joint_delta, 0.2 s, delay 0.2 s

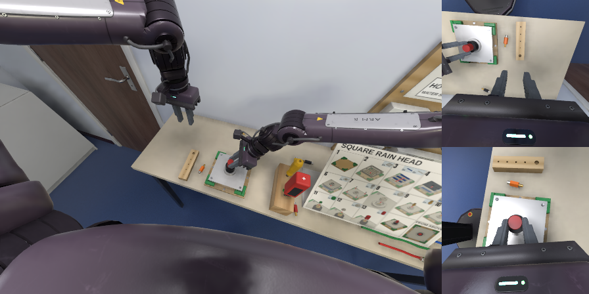R joints 101 33 -120 109 -32 10 -105, 432 15 108, -2 54 -84, 100 3 0, 25. L joints 134 37 -124 105 -77 31 140, 474 191 280, 0 0 -100, 20 98 0, 30. Torso joints 783. Base. Camera 127 12 634, 58 9 -81, 16 -99 0

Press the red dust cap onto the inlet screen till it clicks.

R505499503504492499508475 L502502501503499500501500 B500500500
